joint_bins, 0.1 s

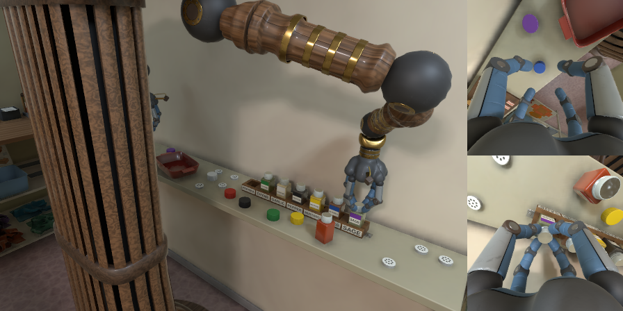R joints 84 77 -120 105 69 -65 -38, 504 -522 966, 0 1 -100, 40 92 1, 27, tips 0 -23 179, 23 -1 179, -1 23 179, -23 0 178. L joints -75 -55 81 115 54 -97 100, 441 559 1036, 1 0 -100, 0 -100 0, 75, tips 0 47 179, 47 0 179, 0 -47 179, -47 0 179. Torso joints 575. Base. Camera -485 -783 1531, 71 59 -39, 64 -77 1

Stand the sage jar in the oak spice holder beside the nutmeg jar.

128 128 128 128 128 128 128 15 128 126 130 131 128 131 129 132 130 124 129 130 128 128 128 128 128 128 128 98 128 128 128 128 128 128 128 128 128 128 128 128 128 128 128 128
